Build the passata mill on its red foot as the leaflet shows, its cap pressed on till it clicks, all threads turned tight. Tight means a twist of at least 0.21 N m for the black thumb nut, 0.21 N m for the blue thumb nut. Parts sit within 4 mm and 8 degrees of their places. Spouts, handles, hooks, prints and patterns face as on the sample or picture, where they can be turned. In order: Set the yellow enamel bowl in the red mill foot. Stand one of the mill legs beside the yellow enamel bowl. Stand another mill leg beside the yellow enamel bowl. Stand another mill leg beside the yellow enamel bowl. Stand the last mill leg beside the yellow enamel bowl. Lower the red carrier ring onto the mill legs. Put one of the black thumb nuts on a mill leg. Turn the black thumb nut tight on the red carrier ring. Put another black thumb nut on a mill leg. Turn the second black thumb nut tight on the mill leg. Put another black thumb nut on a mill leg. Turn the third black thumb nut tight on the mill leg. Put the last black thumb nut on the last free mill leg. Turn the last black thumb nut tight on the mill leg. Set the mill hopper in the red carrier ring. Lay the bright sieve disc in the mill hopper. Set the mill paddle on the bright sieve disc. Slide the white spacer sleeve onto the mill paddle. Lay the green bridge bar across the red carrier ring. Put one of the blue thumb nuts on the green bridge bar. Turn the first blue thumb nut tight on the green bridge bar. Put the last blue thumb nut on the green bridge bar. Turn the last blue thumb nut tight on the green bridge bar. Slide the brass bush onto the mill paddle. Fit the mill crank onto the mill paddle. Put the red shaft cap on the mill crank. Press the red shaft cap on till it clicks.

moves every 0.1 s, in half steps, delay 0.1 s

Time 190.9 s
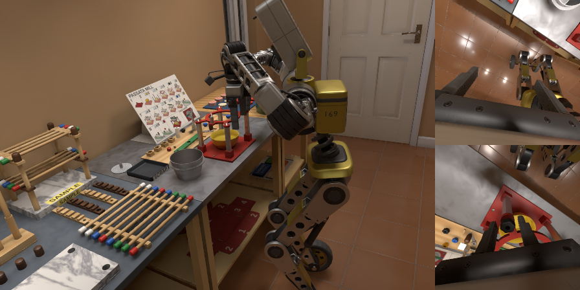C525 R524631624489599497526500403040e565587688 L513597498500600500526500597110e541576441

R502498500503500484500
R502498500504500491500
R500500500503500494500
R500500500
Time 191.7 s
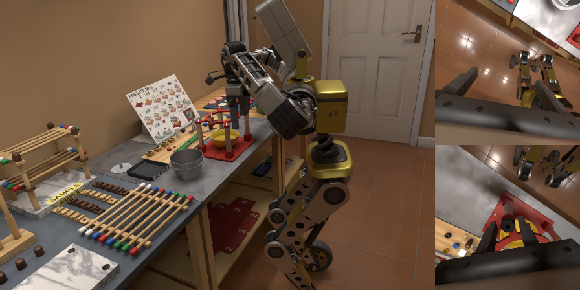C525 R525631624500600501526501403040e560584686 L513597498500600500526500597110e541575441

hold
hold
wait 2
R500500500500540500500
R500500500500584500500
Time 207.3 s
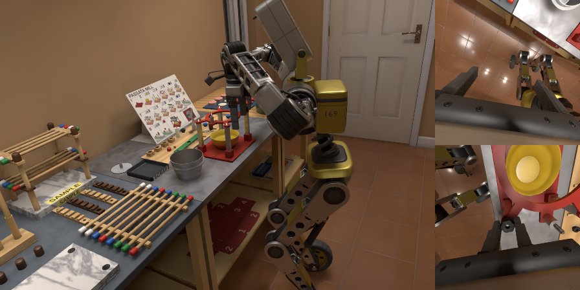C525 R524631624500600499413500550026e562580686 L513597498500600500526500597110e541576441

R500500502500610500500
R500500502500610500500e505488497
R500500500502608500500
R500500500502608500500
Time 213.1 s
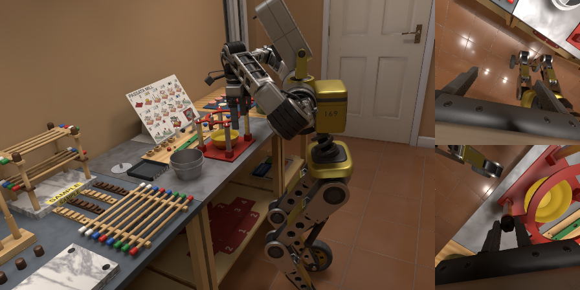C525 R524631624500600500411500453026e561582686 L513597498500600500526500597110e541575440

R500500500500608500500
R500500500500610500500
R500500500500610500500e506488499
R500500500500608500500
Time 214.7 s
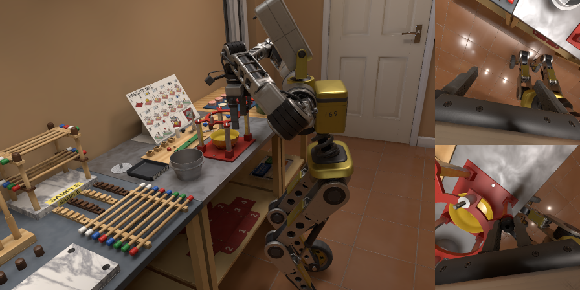C525 R524632624499600500595500530025e564574685 L513597498500600500526500597110e541576441

hold
hold
R500500500500504500511
hold
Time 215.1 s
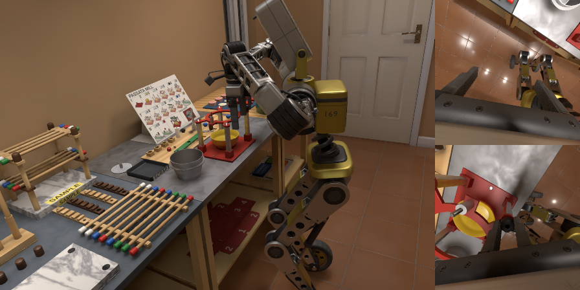C525 R524632624499600500598500520025e564574684 L513597498500600500526500597110e541576441

hold
hold
hold
hold
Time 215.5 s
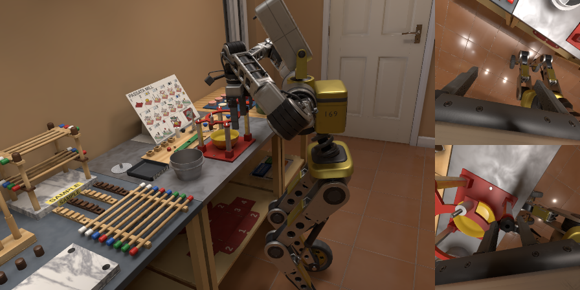C525 R524632624499600500598500519036e564574684 L513597498500600500526500597110e541576441

hold
hold
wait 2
R500486500
R500472502
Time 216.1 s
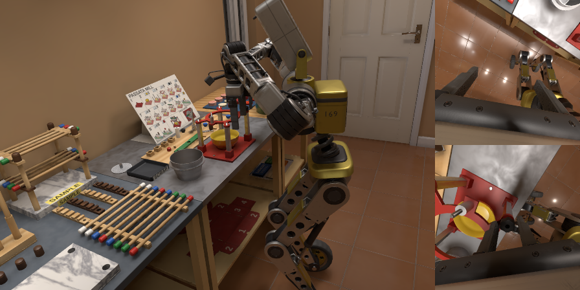C525 R525631624500600500598500518036e564574684 L513597498500600500526500597110e541576441

R499462508500494500500
R499464518500486500500
R498484546500476500500e536520517
R494508578500470500500e552546526
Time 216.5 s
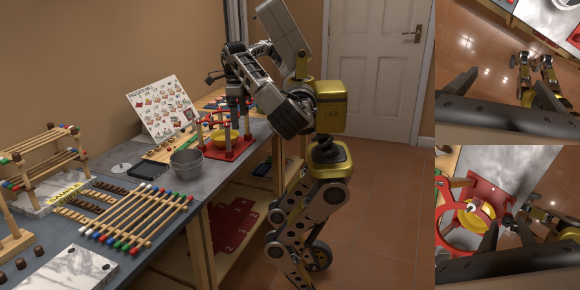C525 R524624627499600500597501526036e566573685 L513597497500600500526500597110e541576441

R493528596500468500500e560562527
R492538600500468500503
R486542599500466500500
R478544600502466500500
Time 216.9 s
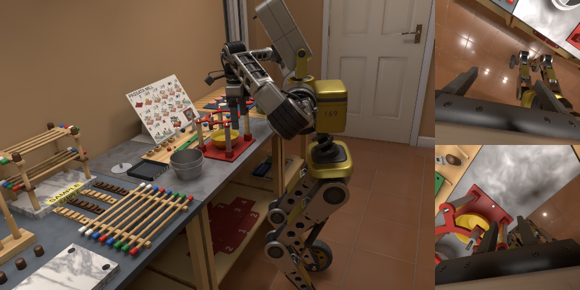C525 R522630648499600499587501549039e579585690 L513597498500600500526500597110e541575440

R464546595502466500500
R453546589502464500500
R442546583502464500500
R433546575502466500500
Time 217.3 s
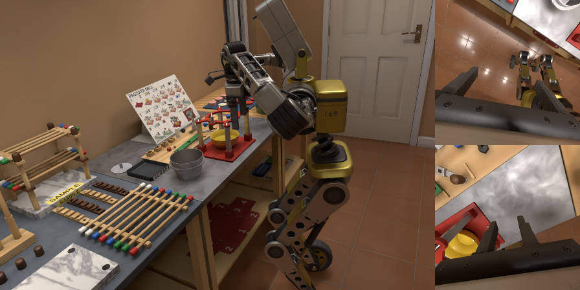C525 R514640669500600499571501570039e583592691 L513597498500600500526500597110e541575440

R423544567502466500500e440480493
R416544560502466502500e425478488
R413546555502466502500e420484483
R415548552500466502500e414494478
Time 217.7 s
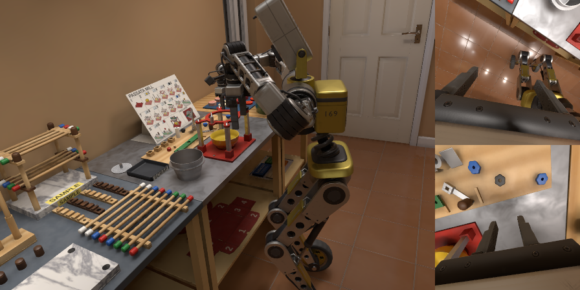C525 R497650683500600500551500586039e571588690 L513597498500600500526500597110e541575440

R429554542500470502500
R448558529502474502500
R471550513502482502500
R487536502
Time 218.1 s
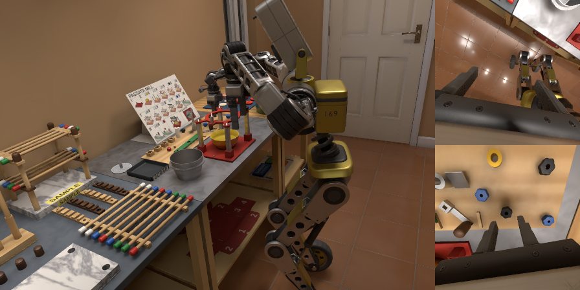C525 R484662692500600499531500595039e555589685 L513597498500600500526500597110e541575440

R496520499
hold
hold
hold
R500512498
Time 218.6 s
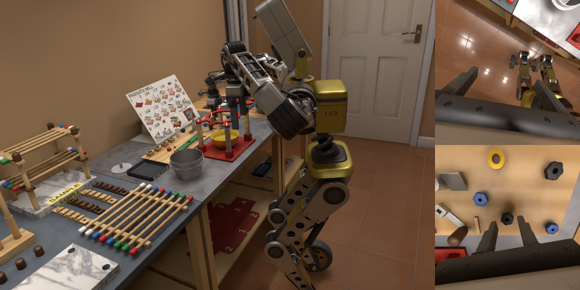C525 R483666692500600500530500595039e553591685 L513597498500600500526500597110e541575440

R500524498500498500500
R498528500
R498526500
R500518500
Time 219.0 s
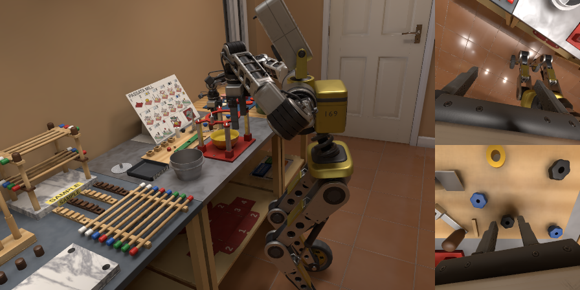C525 R483670692500600500529500596039e552593685 L513597498500600500526500597110e541575440

R500508500
hold
hold
R500500500500500500461
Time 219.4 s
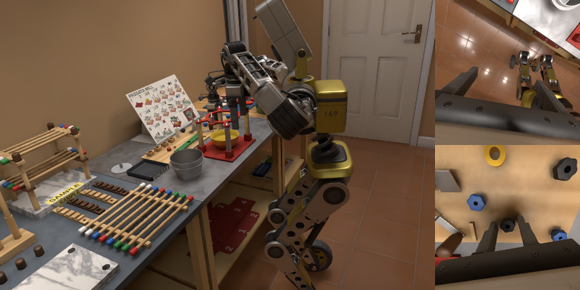C525 R483672692500600500529500596039e552594684 L513597498500600500526500597110e541575440

hold
hold
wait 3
R500486500500498500500
R500472498500494500500
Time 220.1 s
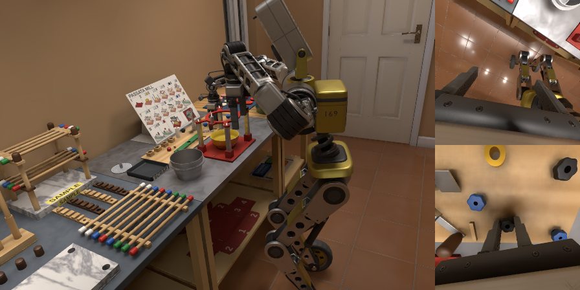C525 R483672692500600500529500596026e552594684 L513597498500600500526500597110e541575440

R501456492500476500500
R503446482500454498500
R506438467500438500500
R509434453500428500500
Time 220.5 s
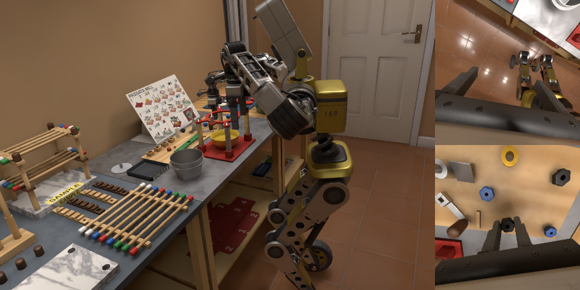C525 R484663690500600500510500599026e554591685 L513597498500600500526500597110e541575440

R510434445500426500500e514470501
R511436439500426500500
R511436437500424498500
R511436439500424498500
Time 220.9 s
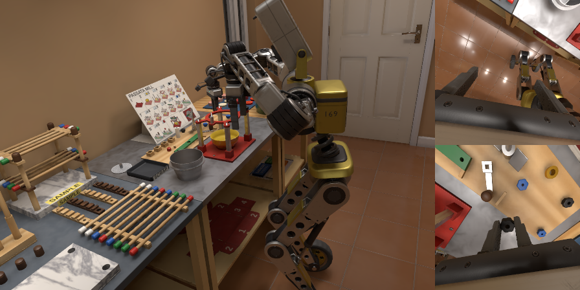C525 R486648678499600500455499589026e557585686 L513597498500600500526500597110e541576441

R509436437498426500500
R509438437498426500500
R511438437500426498500
R511438439500424498500e490472488
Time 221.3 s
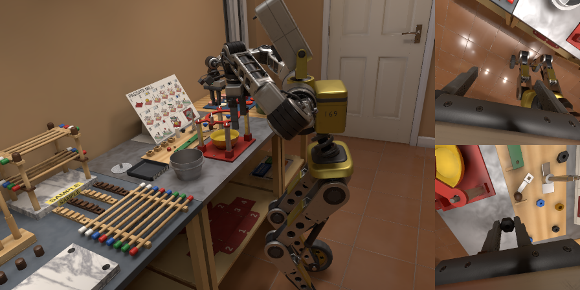C525 R488636665499600500417500556026e558581685 L513597498500600500526500597110e541575441

R509440439498424500500e488470486
R509444441498426500500
R510456447500428500500
R508474455500430500500
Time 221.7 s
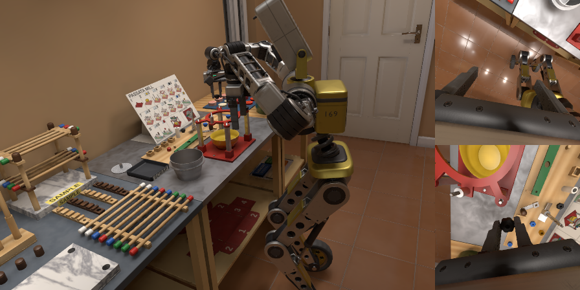C525 R490622652500600500400500501026e555575682 L513597498500600500526500597110e541576441

R505502470498444500500
R502526486498460500500
R501534496500478500500
R500532500
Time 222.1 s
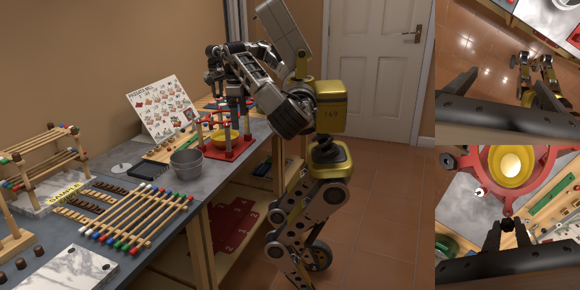C525 R492620643500600500412500453026e553576681 L513597498500600500526500597110e541576441

R500520500
hold
hold
hold
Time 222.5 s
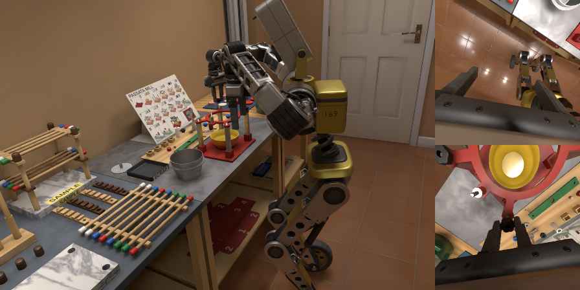C525 R492625643500600500413500450026e553577682 L513597498500600500526500597110e541576441

R500504502
R500508502
R500516500e500500500
R500522500
R500524500
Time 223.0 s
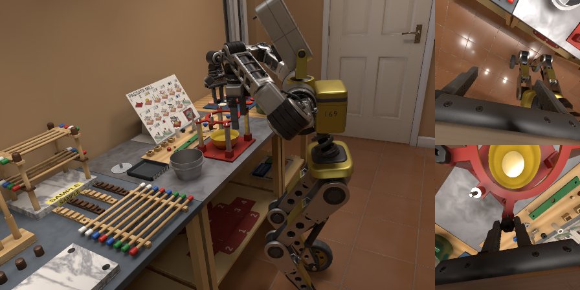C525 R492627643500600500413500450026e553578682 L513597498500600500526500597110e541575441

R500522500
R498512500
hold
hold
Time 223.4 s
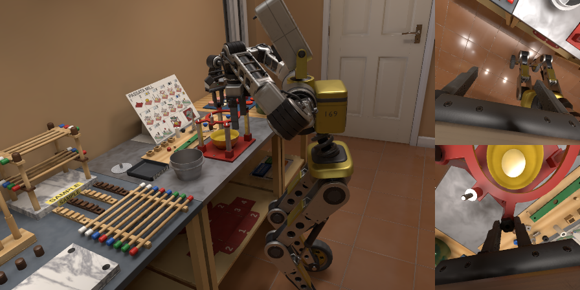C525 R492631643500600500413500450026e553579682 L513597498500600500526500597110e541575441

R500500500500530500500
R500500500500564500500
R500500500500588500500e502490498
R500502500500602500500
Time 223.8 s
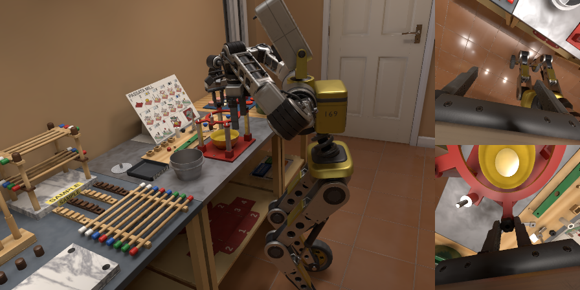C525 R492631643500600500406500465026e553579682 L513597498500600500526500597110e541576441

R500502500500606500500
R500502500500608500500e503488496
R500502500500610500500
R500502500500610500500
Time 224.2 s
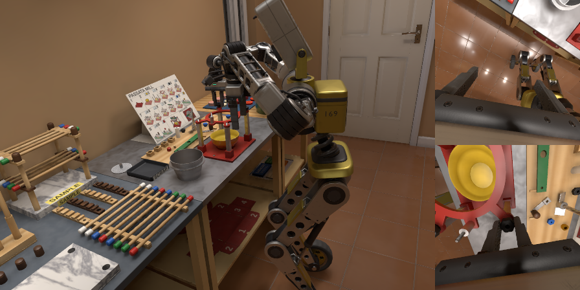C525 R492631643500600500413500549026e553576682 L513597498500600500526500597110e541576440

R500502500500608500500
R500502500500608500500e503488496
R500502500500610500500
R500502500500610500500
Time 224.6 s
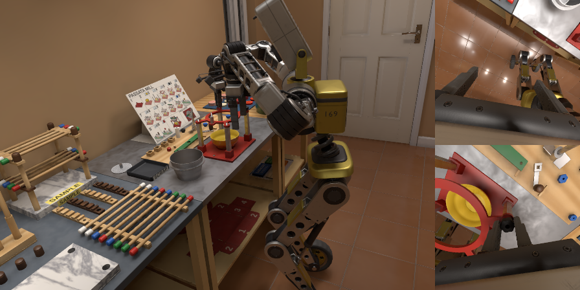C525 R492631643500600500478500598026e554575681 L513597498500600500526500597110e541576441

R500502500500608500500e501484494
R500502500500608500500
R500502500500608500500
R500502500500610500500
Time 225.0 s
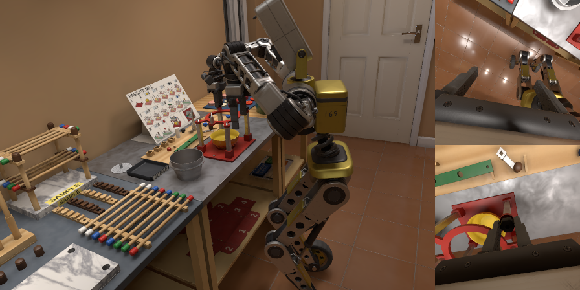C525 R492631643500600500557500582026e554572680 L513597497500600500526500597110e541575441

R500502500500610500500
R500502500500608500500
R500502500500608500500
R500502500500606500500
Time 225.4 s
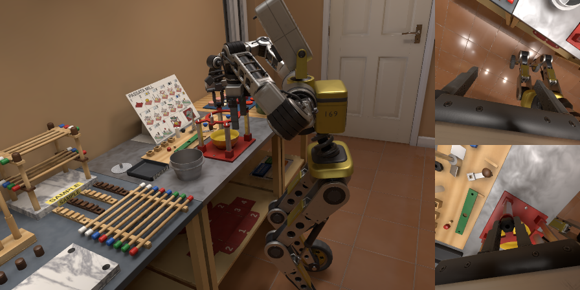C525 R492631643500600500597500522026e554570679 L513597498500600500526500597110e541575441

R500502500500594500500
R500502500500574500500
R498502500500542500500
R498500500500514500500
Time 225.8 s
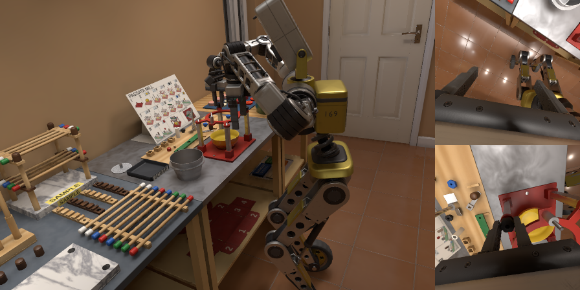C525 R492631643500600500584500445026e555568679 L513597498500600500526500597110e541576441

hold
R500500502500500500500
R500502502500500500510
hold
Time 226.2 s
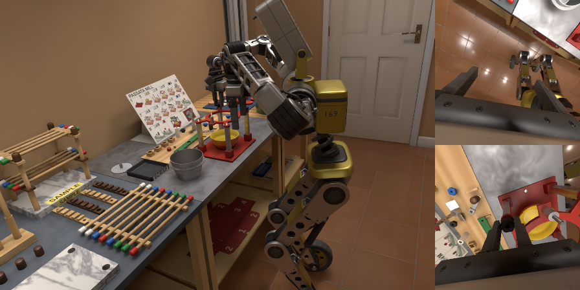C525 R492631643500600500580500440026e554568679 L513597498500600500526500597110e541576441

R500500500
hold
R500500500500494500500
R500500500500464500500
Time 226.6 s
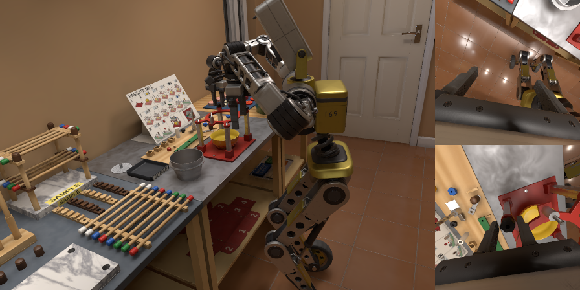C525 R492631643500600500580500441036e554568679 L513597498500600500526500597110e541575441

R500500500500430500500
R500500500500408500500
R500500500500398500500
R500500500500392500500
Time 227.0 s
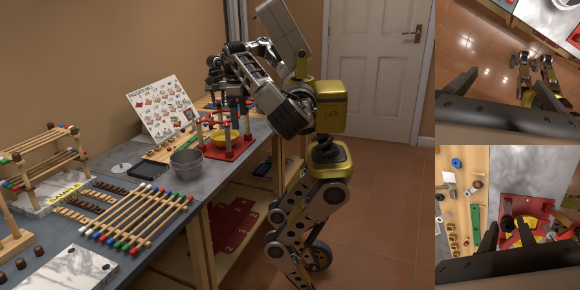C525 R492631643500600500600500492036e554571680 L513597498500600500526500597110e541575441

R500500500500390500500e499508504
R500500500500392500500
R500500500500392500500
R500500500500390500500
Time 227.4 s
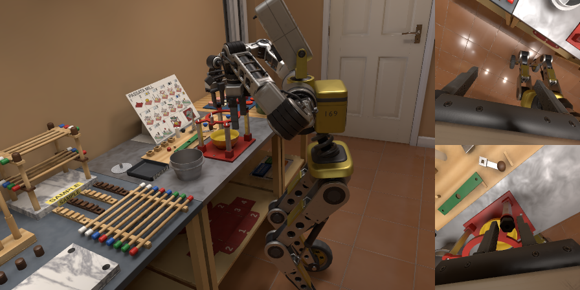C525 R492631643500600500580500561036e554573681 L513597498500600500526500597110e541575440

R500500500500392500500e500508502
R500500500500392500500
R498500500500390500500
R500502500500390500500e501508504
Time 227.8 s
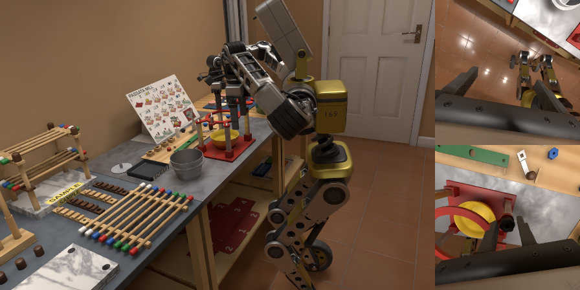C525 R492631643500600500498500600036e553576681 L513597498500600500526500597110e541576441

R500500500500392500500
R500500500500392500500
R500500500498392500500
R500500500498392500500e502504502
